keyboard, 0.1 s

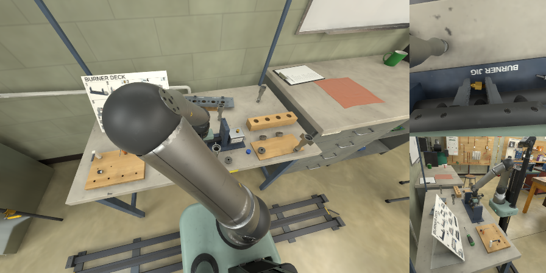R -17 615 393, 0 100 0, -99 0 -17, 28. Base. Camera 636, 0 80 60, 100 0 0

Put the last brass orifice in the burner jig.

> r7 s2 x28
